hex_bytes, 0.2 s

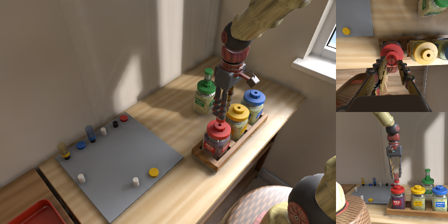R 188 590 619, 0 100 0, 70 0 71, 30. Base. Camera 854, -1 70 72, 100 1 0

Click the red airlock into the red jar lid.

80080F836800800800D9D800800800
